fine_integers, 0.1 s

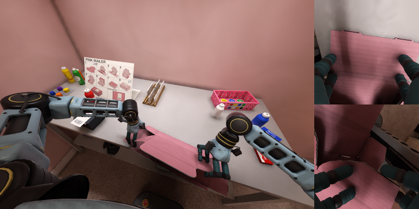R 294 -124 96, -48 22 -85, -85 -34 39, 35, tips 18 -25 110, 19 26 110, -19 34 117, -19 -24 108. L 389 228 16, 0 0 -100, 100 -3 0, 99, tips 18 59 132, 19 -56 132, -19 -59 131, -19 58 132. Base. Head 17 45. Camera 125 24 573, 68 21 -70, 29 -96 0
29410,-12431,9613,23472,-17299,-8148,3531,1827,-2544,10961,1857,2606,11035,-1857,3404,11677,-1857,-2401,10794,38910,22795,1560,22564,21798,36,9887,1848,5862,13185,1857,-5645,13201,-1857,-5949,13106,-1857,5825,13185,0,0,0,2985,7816

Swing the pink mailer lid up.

29908,-12751,9903,23368,-17673,-8128,3613,1874,-2638,11062,1857,2623,11022,-1857,2504,10977,-1857,-2701,11094,38881,22894,479,22607,21869,15,8314,1858,5077,13363,1857,-4505,13384,-1857,-4584,13404,-1857,4575,13375,-3,-3,0,2960,7816
